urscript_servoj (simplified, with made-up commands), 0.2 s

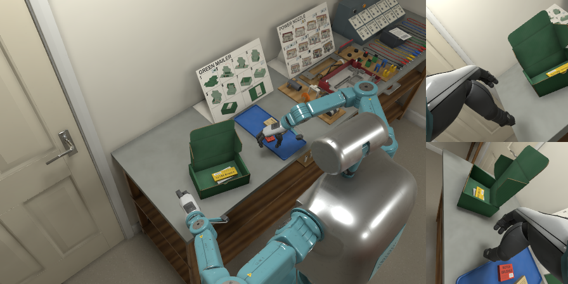R joints 95 55 -95 123 63 -53 37, 471 -146 107, -1 -1 -100, 77 64 -1, 52, tips 15 14 125, 21 80 125, 4 80 126. L joints 33 111 -43 135 24 -14 85, 443 342 182, 34 -23 -91, -92 14 -37, 85, tips 15 3 124, 21 -96 125, 4 -97 125. Torso joints 271. Base. Camera -95 739 1336, 47 -44 -76, -69 -73 0
right: servoj([1.6591, 0.9534, -1.6566, 2.1407, 1.0947, -0.9319, 0.6386])
right: rq_move(118)
right: set_thumb([0.015, 0.014, 0.125])
right: set_index([0.021, 0.080, 0.125])
right: set_middle([0.004, 0.080, 0.126])
left: servoj([0.5751, 1.9344, -0.7559, 2.3598, 0.4170, -0.2430, 1.4917])
left: rq_move(30)
left: set_thumb([0.015, 0.003, 0.124])
left: set_index([0.021, -0.096, 0.125])
left: set_middle([0.004, -0.097, 0.125])
set_torso([0.271])
set_base([0.000, 0.000, 0.0000])

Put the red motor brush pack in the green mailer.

right: servoj([1.6798, 0.9969, -1.6778, 1.9258, 1.5062, -0.8060, -0.0198])
left: servoj([0.5717, 1.9340, -0.7533, 2.3595, 0.4182, -0.2445, 1.4905])
left: set_middle([0.004, -0.096, 0.125])
set_base([0.000, 0.000, -0.0001])
